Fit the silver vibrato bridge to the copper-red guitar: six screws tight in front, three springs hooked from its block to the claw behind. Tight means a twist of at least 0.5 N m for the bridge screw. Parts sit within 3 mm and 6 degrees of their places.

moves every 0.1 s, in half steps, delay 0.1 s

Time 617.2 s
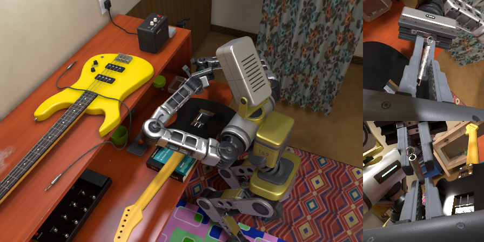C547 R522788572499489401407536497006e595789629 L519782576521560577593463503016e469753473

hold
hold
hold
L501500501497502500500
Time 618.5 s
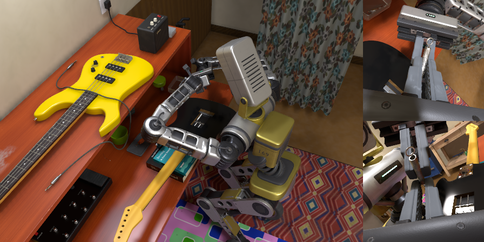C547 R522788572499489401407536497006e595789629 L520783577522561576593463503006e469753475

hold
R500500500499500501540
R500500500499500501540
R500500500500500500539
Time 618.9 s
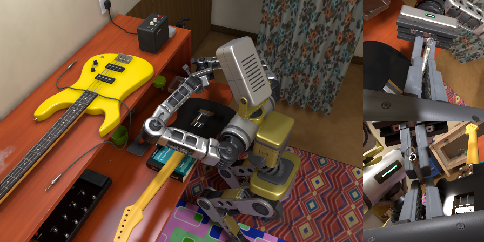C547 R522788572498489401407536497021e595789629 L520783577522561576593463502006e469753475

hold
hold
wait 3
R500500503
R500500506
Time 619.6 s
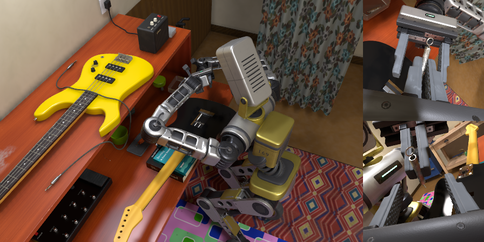C547 R522788572498489401407536497060e595789629 L520783577523561576593463502006e469753475

R501502514 L498496496
R501504525 L497488486
R500514541510498498500 L495492479493490496500
R502532554528494496500 L495506479482474487500
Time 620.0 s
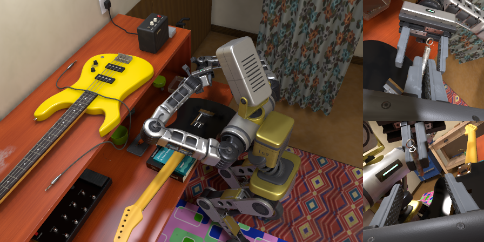C547 R522788576498489401407536498060e595789629 L520782576523561576593463502006e469753473

R504546558545490492500 L499522480474458478500
R505554554556490489500 L502536483469444474500
R505554548565492489500 L502540486469440474500e528458531
R506554544572492487500e486454501 L502538489472440477500
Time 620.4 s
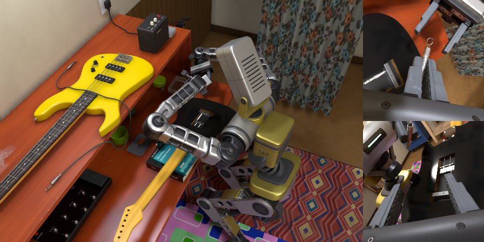C547 R523799589505525403409541506060e592785630 L519787571508573568578453541006e471747475

R507548539574492484500e486448498 L502536489475438480500
R507542534576494483500 L502538486478434480500
R505536529574494484500 L504540484481428482500
R503528527569494487500 L504538484484426485500e540466551
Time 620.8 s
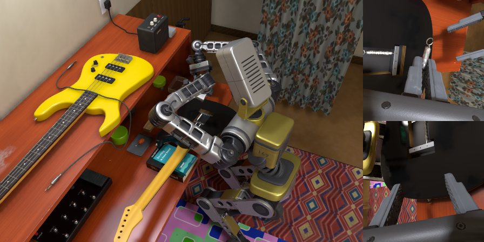C547 R524808596514566426413543522060e588775629 L520795569494583555546453575006e478741483

R498528531567494486500 L502538486487428488500e542470549
R492530539572492487500 L502536486490432491500e540480548
R485532549574492487500 L502536486491432495500e543486548
R478532559576490488500 L504534484494428497500e549486550
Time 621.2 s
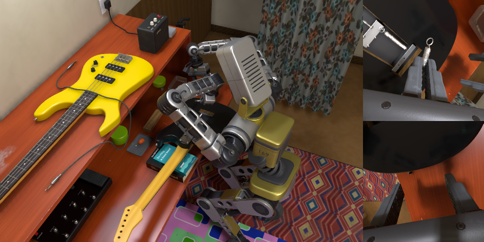C547 R524815604525592471415535539060e582766627 L521803566476589538495460592006e487735493

R470534568573488491500 L505534486497428500500e550490549
R466534572568488494500 L504534484500430503500e549496547
R459536580566486496500 L504532484502432507500e550500546
R450540590571482497500 L505534486505428510500e553504549
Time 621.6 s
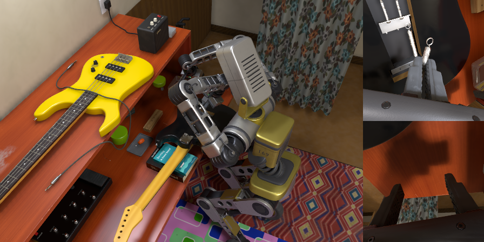C547 R517823620531590531413514547060e570762622 L521811562459590516444462574006e497732504

R431534581558484499500 L504538487505442510500e543508542
R406522561530492500500 L500540489503470506500e521512527
R403512538 L497538492e503514514
R420508525 L497530494e499512507
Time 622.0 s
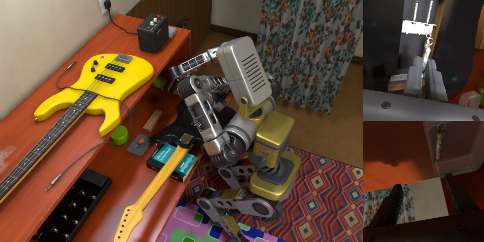C547 R500828635528574561409500542060e554765614 L522820559451587503425456550006e506734513

R450506516 L500518497e499508504
R478504507 Le499502501
L500502500
hold
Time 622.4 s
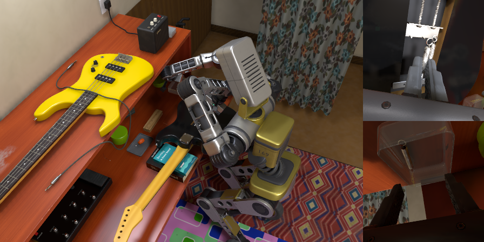C547 R491829638528574561409500542060e545770606 L521823559451587503425457550006e506736514

hold
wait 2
L500502500
L500504500
L500504500
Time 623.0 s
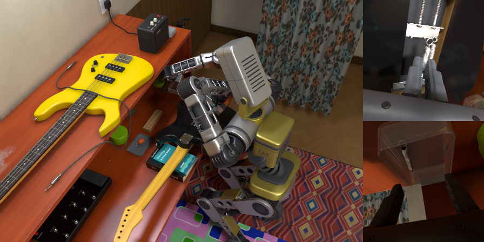C547 R491829638528574561409500542060e545770606 L521823559451587503425457550006e505736514

L500504500
L500504500
L500504500
L500504500
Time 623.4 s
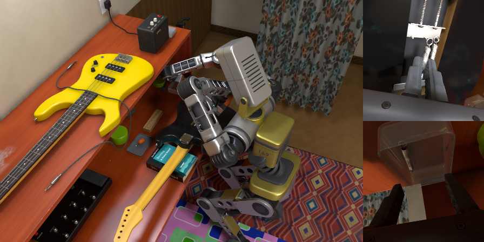C547 R491829638528574561409500542060e545770606 L521824559451587503425456550006e506736514

L500504500
hold
L500502500
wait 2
L500500500501500499510
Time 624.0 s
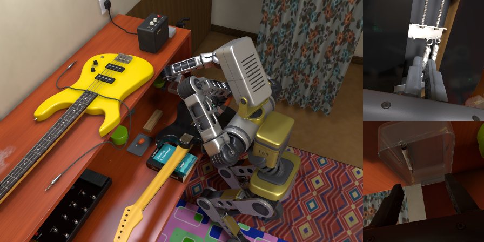C547 R491829638528574561409500542060e545770606 L521825558451587503425456550006e506737515

L500500500501500499505
hold
hold
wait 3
L503496500
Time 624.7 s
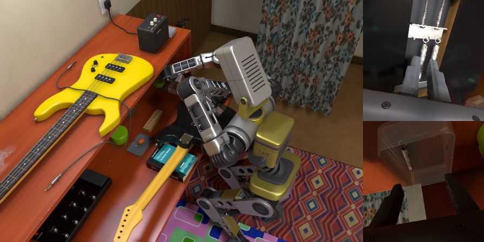C547 R491829638528574561409500542060e545770606 L521825558452587503425457550011e505737514

L503492500
L503492500504500498500
L503492500507500498500
L503494500507500498500
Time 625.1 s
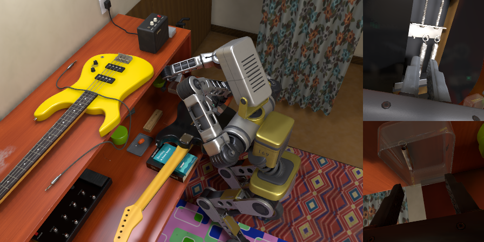C547 R491829638528574561409500542060e545770606 L522824558452588505425456549011e505736514

hold
L500500500500500500500
hold
L500502500500500500488
hold
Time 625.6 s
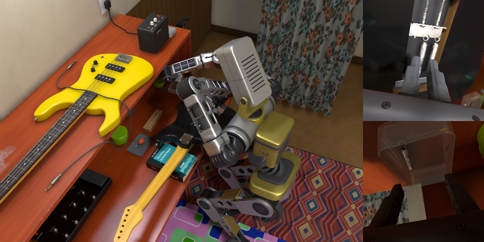C547 R491829638528574561409500542060e545770607 L522823558453588507425455548011e505735513

L500500500
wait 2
L499502501
L499504501
L499508499
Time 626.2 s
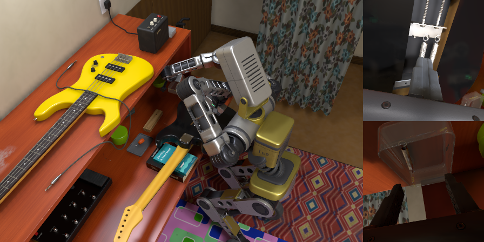C547 R491829638528574561409500542060e545770606 L522823558453588507425455548000e505735513

L500512497
L500514497
L500512497
L499514499
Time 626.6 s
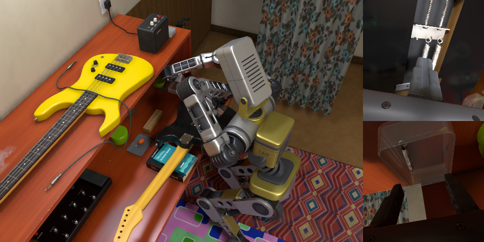C547 R491829638528574561409500542060e545770607 L522825558452588507425455548000e505736514

L499518499
hold
hold
L499512499
L500504500
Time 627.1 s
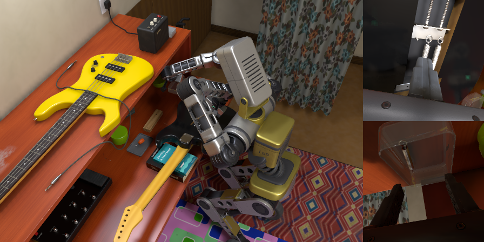C547 R491829638528574561409500542060e545770606 L522825558452587508425454547000e505736514

L501492501
L501484501
L501484501
hold
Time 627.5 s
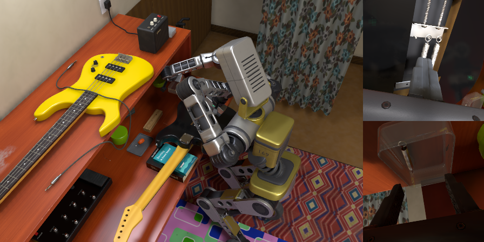C547 R491829638528574561409500542060e545770607 L522823558453588507425455548000e504736513

hold
hold
R500502494497502494460
R500502489494506489460
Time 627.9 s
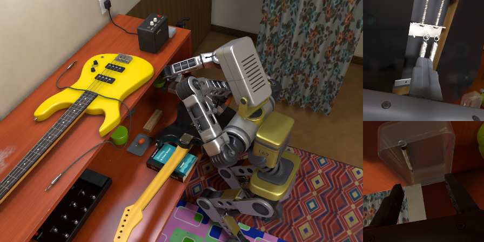C547 R491829638528574561409500542060e545770606 L522823558453588507425455548000e504735513

R499502483491510483460
R499502480489512479488
R498502482491510481500
R499504486494508486500
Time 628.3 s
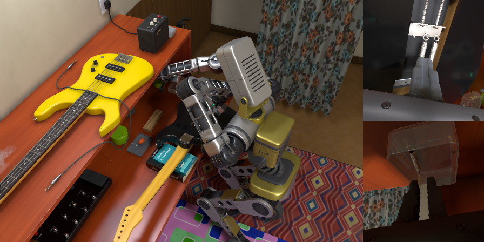C547 R491830635541574554413513548012e539774600 L522823558453588507425455548000e504735513

R501514493
R501526499
R504530498
R507528495
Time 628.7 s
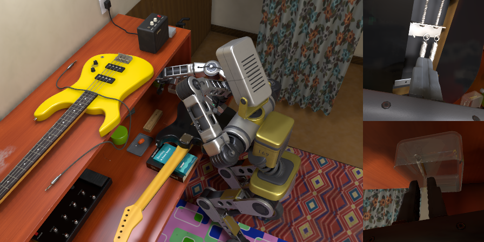C547 R491833633547573550416520550012e535779594 L522823558453588507425455548000e504735513

R506520497
R503512500
R500508500
R499508501
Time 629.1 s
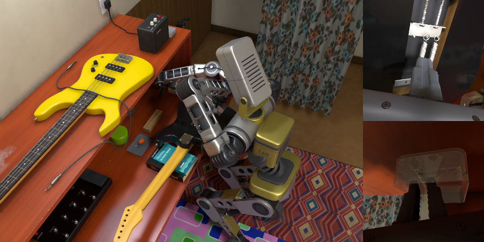C547 R492837632547573550416520550012e536780595 L522823558453588507425455548000e504735513

R499510501
R500510500
hold
hold
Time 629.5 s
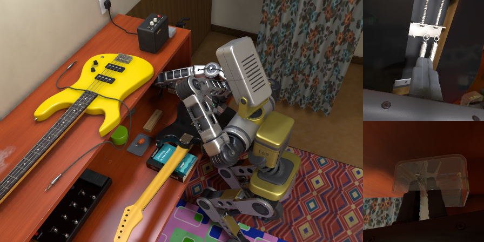C547 R492839632547573550416520550012e535782595 L522823558453588507425455548000e504735513

R501504499499500499488 L500494503500500500516e507494498
L500488503500498500500
L499482504506494497500
R500502500 L495476506513488495500
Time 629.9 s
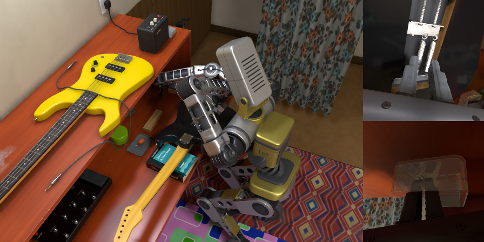C547 R492839632547573550416520550007e535782594 L522821559452588507424455548016e505734512

R500496500 L492476506519480491500
R497486500 L488478508528474488500
R492474503 L486478506530470485500
R490468505 L486478506529470483500
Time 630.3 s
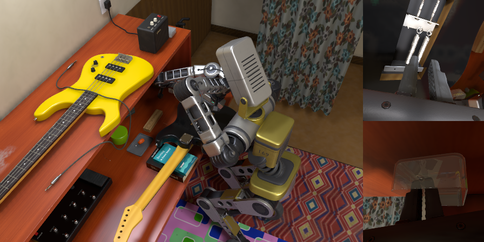C547 R492838632547573550416520550006e535781594 L521816560457589513416455530016e501732507

R490464505 L485478508529470483500
R496464502 L486478506526470483500e481486464
R515476495 L487480505523472483500
R538488491 L489482506523474483500
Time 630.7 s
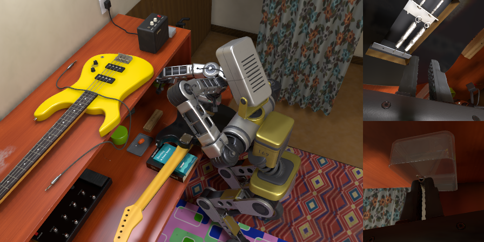C547 R490830633547573550416520550006e534779592 L517811561464590524407463500016e496729499

R556494489 L489484506521476484500
R574498487 L489482503519476482500
R586498486497500503500e575458569 L489482506520476481500
R578496480491498513500e586452563 L488480508522474479500
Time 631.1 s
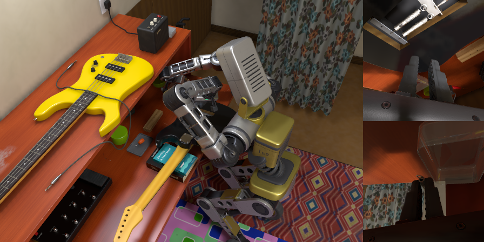C547 R501829631547573550415520550006e545770607 L515807563470590532405477477016e492728492

R564492469484496526500e597458560 L487480505520472478500
R541486459473492541500e606472556 L487480505520474478500
R516480453467488551500e614482550 L487480505517476478500
R502476448464486557500e614498542 L487480505516474477500
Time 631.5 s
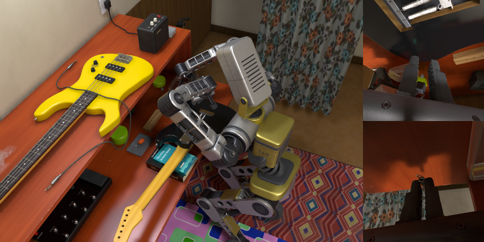C547 R515827624529585543411508544006e566762620 L512803564477588541410497456016e487729485

R494474448464486557500e609518535 L488478508519472474500
R488472451465488552500 L488478508520472472500
R481472453468488549500 L486476506519472471500
R470468450467486551500 L486476506517472470500
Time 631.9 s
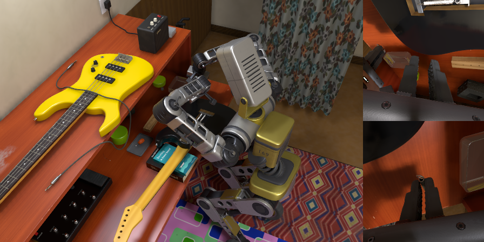C547 R514821613488597520409481536006e589764628 L509798565485586550423521440016e483731478

R460464446464486554500 L486476506516472468500e486508468
R452462445461486557500 L486478506516472468500
R449458443461486557500 L486476506516474468500
R450454446463486558500 L487476505513474465500
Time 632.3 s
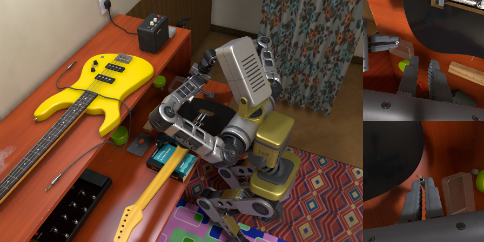C547 R508815603454589496416458535006e602770629 L507794566492582557442543431016e480733471

R453452448464486557500 L485476505513474465500
R464452453463484555500 L486476506513476465500
R475452456463484555500 L487478505511476464500
R489456465467486551500 L489478506509480467500
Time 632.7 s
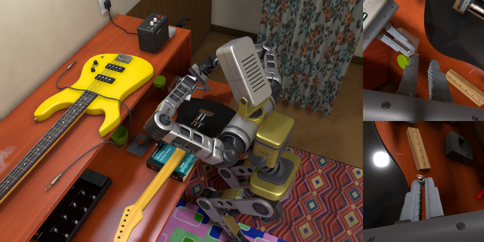C547 R497803590423553465436436543006e609777629 L503788568502576565473563427016e476737465

R499464472474488544500 L490482505506484473500
R506468476475488539500 L490484505506484476500
R512470478477490536500e515564489 L490484502506486476500
R518472481479490535500e514564485 L492486503505488477500e495508487
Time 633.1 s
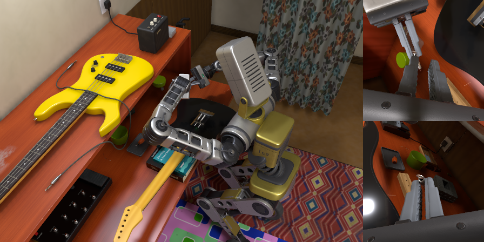C547 R496796584416519450453428551006e613788628 L501784569508571570496570429016e474741461

R519470479479488535500e509568481 L492486503505488477500e498504490
R523470481477488536500e505574477 L493486505503488479500e497506492
R528470482477488536500e504580472 L493488502503488479500
R521478489484492526500 L496490502502492486500
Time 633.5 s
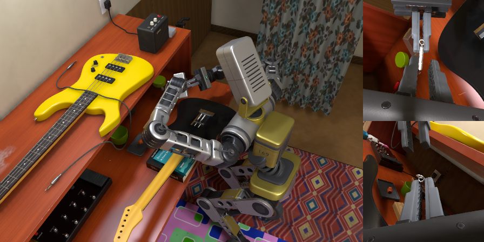C547 R500789580419489443467427560006e615802624 L499781569513566574516572432016e473743459

R508490497492498512500
L500500500
hold
hold
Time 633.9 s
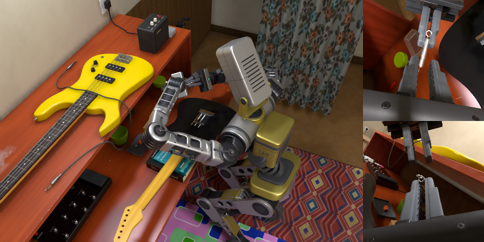C547 R503785578424471441476429566006e616810621 L499779569515564575525571434016e472743458

L503514514499498501500
L504528528497496503500
L504528531
L504522525
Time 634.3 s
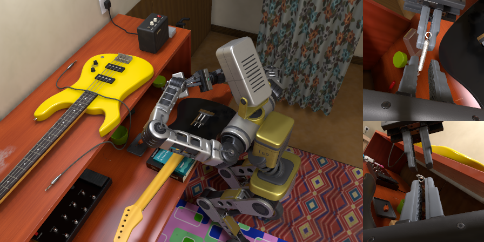C547 R503785578424471441476429566006e616810621 L499781571514565575525571434016e473743462

L504516517
L503512511
L502506507
L500504506
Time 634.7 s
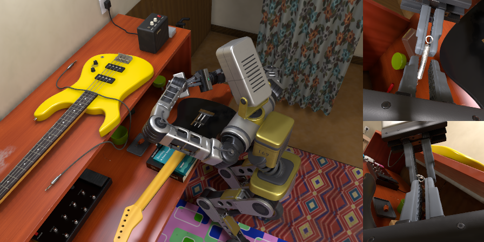C547 R503785578424471441476429566006e616810621 L500786577513566574525570434016e473743467

hold
hold
hold
L500500500500498500484
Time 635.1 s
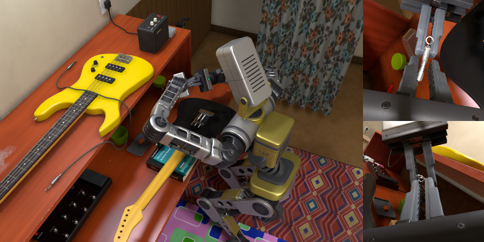C547 R503785578424471441476429566006e616810621 L500787577513565574525570434016e473743467

hold
hold
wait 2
R500500500500500500540
R500500500500500500540
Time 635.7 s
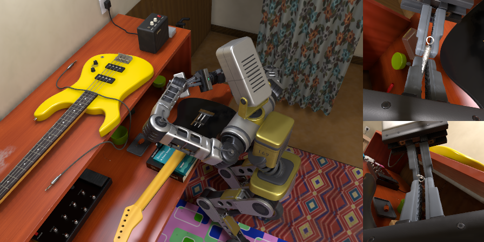C547 R503785578425471441475429566006e616810621 L500787577513565575526570434006e473742467

R500500500500500500540
R500500500500500500517
hold
hold
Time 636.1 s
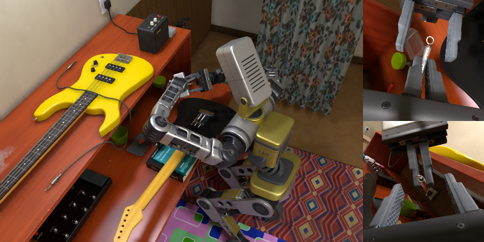C547 R503785578425471441475429566060e616810621 L500787577513565575526570434006e473742467

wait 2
R501500501
R503500503
R504502504 L500494494
R504502504 L498486482
R506502503 L503490476495512509500
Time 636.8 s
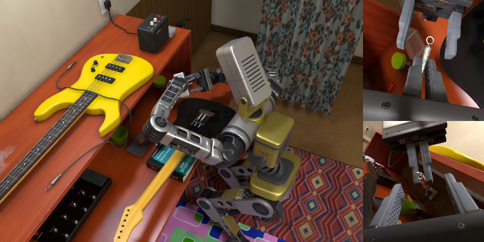C547 R504786578425471441475429566060e616810621 L500786576513565575526570434006e473742467

R509502505 L515510478484532523500
R512504508 L525528482476548532500
R512506511 L530538482475558534500e499508540
R515504514 L532540480475564534500
